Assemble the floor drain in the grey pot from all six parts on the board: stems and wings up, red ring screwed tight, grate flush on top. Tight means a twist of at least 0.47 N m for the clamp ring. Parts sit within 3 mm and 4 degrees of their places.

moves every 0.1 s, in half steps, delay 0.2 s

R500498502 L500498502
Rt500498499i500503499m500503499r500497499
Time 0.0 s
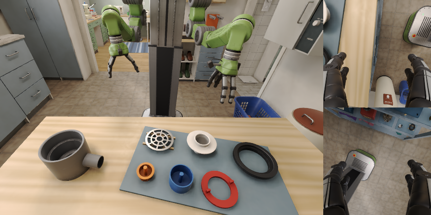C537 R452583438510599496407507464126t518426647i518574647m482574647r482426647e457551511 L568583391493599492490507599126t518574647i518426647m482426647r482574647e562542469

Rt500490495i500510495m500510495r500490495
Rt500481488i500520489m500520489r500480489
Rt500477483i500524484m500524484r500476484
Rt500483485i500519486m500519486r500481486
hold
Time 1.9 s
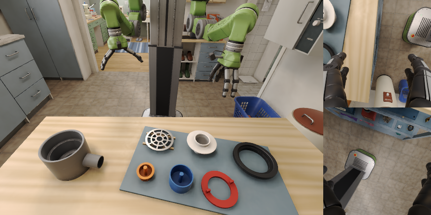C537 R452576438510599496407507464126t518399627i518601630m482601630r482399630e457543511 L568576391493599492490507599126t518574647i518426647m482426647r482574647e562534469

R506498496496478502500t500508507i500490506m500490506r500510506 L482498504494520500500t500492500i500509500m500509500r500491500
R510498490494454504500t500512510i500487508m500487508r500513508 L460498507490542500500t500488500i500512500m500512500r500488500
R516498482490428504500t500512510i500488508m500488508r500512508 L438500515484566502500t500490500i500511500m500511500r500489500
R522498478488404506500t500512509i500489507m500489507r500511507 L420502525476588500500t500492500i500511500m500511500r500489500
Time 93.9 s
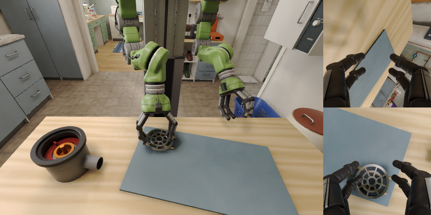C537 R501596337505593463401499483067t518457647i518540647m482540647r482459647e471556431 L579590359525568431546429446052t518534646i518466646m482466646r482535646e563560478

Ri500507500r500494500
hold
Ri500505500m500505500
hold
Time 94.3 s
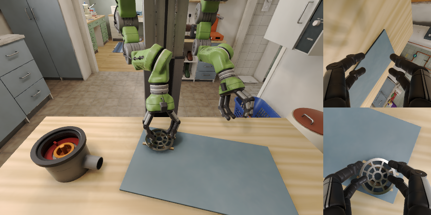C537 R503597339506593463402500482060t518461647i518537646m482537647r482463646e471557431 L579590359525568431546430446052t518534646i518466646m482466646r482535646e563560478

hold
hold
R498500502
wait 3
R498498502500498500500
hold
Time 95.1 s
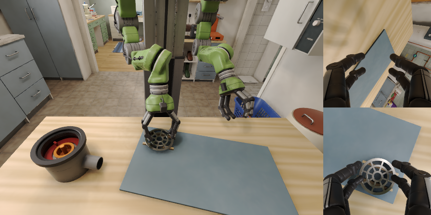C537 R503597339506593463402500482063t518460647i518539646m482539646r482461646e470557431 L579590359525568431546430446052t518534646i518466646m482466646r482535646e563560478

R500506504
R500514504498500500500
R500528502
R498538502
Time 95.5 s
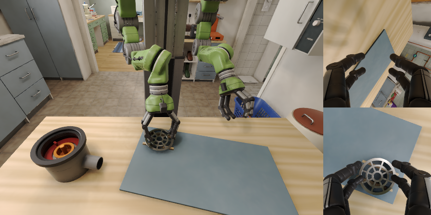C537 R503599339507593463402500481063t518460647i518539646m482540646r482461646e470557432 L579590359525568431546430446052t518534646i518466646m482466646r482535646e563560478

R500534502
R498524502t500497500i500503500m500503500r500497500
R500512502t500492500i500509500m500508500r500492500
Rt500488500i500512500m500513500r500486500
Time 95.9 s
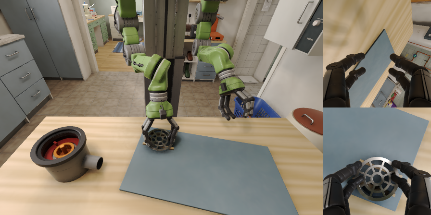C537 R503605339507593463402500481064t518460647i518540646m482540646r482460646e470559433 L579590359525568431546430446052t518534646i518466646m482466646r482535646e563560478

Ri500510500m500516500r500484500
Rm500518500r500481500
Rm500521499r500479499
Rm500523499r500477499
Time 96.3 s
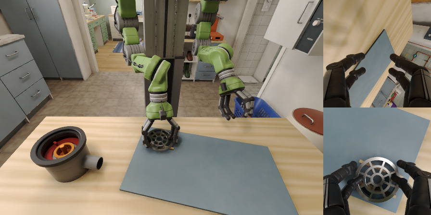C537 R503605339507592463402500481088t518448647i518552646m482540647r482460646e470559433 L579590359525568431546429446052t518534646i518466646m482466646r482535646e563560478

Rm500526498r500474498
R498504502m500528498r500472498
R498494502m500531497r500469497
R498480502m500533496r500467496
R500452502m500536495r500465495
R500430502m500538494r500462494
R500438502m500540492r500460493
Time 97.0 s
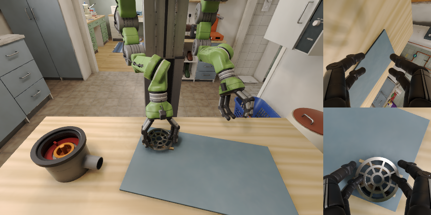C537 R503603339507593463402500481088t518448647i518552646m482540647r482460647e470558433 L579590359525569431546430446052t518534646i518466646m482466646r482535646e563560478

R500458502m500542491r500458492
R500478502m500545490r500456491
Rm500547489r500454490
Rm500549487r500452488
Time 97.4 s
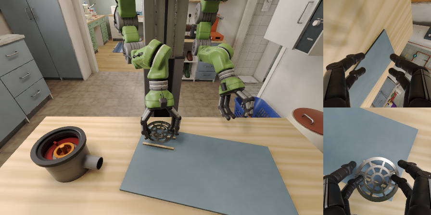C537 R503593339507592463402500481088t518448647i518552646m482540647r482460647e470556431 L579590359525568431546429446052t518534646i518466646m482466646r482535646e563560478

Rm500551486r500451487
Rm500553485r500449486
Rr500448485
Rr500447485
